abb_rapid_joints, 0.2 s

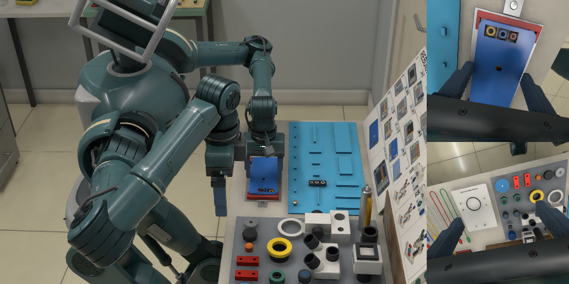R joints 150 75 -109 126 -53 112 -124, 270 -306 327, 0 0 -100, -1 100 0, 110. L joints 71 40 -88 127 -108 90 -3, 322 116 36, 0 0 -100, -100 0 0, 73. Torso joints 335. Base. Camera 397 -1193 1061, -13 81 -57, 99 11 -6
T_ROB_R: MoveAbsJ [149.9,75.2,-108.9,126.3,-53.2,112.1,-124.5], vmax, fine, tool0;
T_ROB_R: g_MoveTo 110.0;
T_ROB_L: MoveAbsJ [71.0,40.4,-88.3,127.3,-107.9,90.4,-3.2], vmax, fine, tool0;
T_ROB_L: g_MoveTo 73.3;
Set_torso [334.6];
Set_base [0.0,0.0,0.0];

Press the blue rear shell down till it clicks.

T_ROB_L: MoveAbsJ [70.8,42.5,-88.3,128.1,-108.0,89.9,-4.5], vmax, fine, tool0;
T_ROB_L: g_MoveTo 60.3;
Set_base [-0.2,0.2,0.0];
